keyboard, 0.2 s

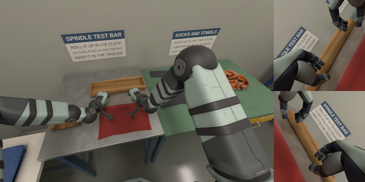R -32 546 449, -20 87 44, -48 -48 73, 22, tips 13 22 105, 17 56 105, 3 57 105, -11 57 102. L -174 544 427, 2 87 49, -16 49 -86, 22, tips 13 -22 105, 18 -57 105, 3 -57 105, -11 -57 102. Base. Camera 1462, 0 74 67, 100 0 0

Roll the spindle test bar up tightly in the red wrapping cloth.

R> a4 f1 w4 k1 e4 j2 L> d1 f1 w3 q4 l2 x1
